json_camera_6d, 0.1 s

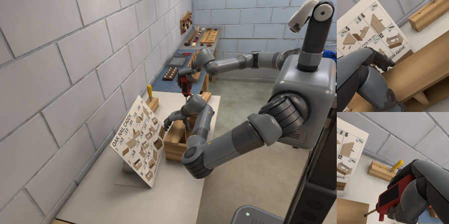R 90 -141 1236, 2 78 62, -78 -38 50, 34, tips 5 19 122, 25 66 124, 6 72 125, -14 67 122. L 53 81 1205, 10 77 63, 94 15 -32, 96, tips 16 10 123, 29 -102 125, 6 -103 124, -18 -104 121. Base. Camera 892, -8 -82 -57
{"right": {"position": [0.090, -0.141, 1.236], "rotation": [-0.629, 0.490, -0.603, -0.777, -0.379, 0.503], "gripper": 0.034, "thumb": [0.005, 0.019, 0.122], "index": [0.025, 0.066, 0.124], "middle": [0.006, 0.072, 0.125], "ring": [-0.014, 0.067, 0.122]}, "left": {"position": [0.053, 0.081, 1.205], "rotation": [0.341, -0.624, 0.704, 0.935, 0.147, -0.323], "gripper": 0.096, "thumb": [0.016, 0.010, 0.123], "index": [0.029, -0.102, 0.125], "middle": [0.006, -0.103, 0.124], "ring": [-0.018, -0.104, 0.121]}, "base": [0.000, 0.000, 0.000]}

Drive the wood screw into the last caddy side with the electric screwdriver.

{"right": {"position": [0.093, -0.128, 1.249], "rotation": [-0.641, 0.489, -0.592, -0.767, -0.366, 0.528], "gripper": 0.019, "thumb": [0.023, 0.071, 0.098], "index": [0.023, 0.039, 0.113], "middle": [0.006, 0.052, 0.118], "ring": [-0.013, 0.056, 0.119]}, "left": {"position": [0.051, 0.081, 1.207], "rotation": [0.341, -0.622, 0.705, 0.935, 0.145, -0.324], "gripper": 0.096, "thumb": [0.017, 0.010, 0.122], "index": [0.028, -0.103, 0.125], "middle": [0.006, -0.104, 0.124], "ring": [-0.018, -0.104, 0.121]}, "base": [0.000, 0.000, 0.000]}
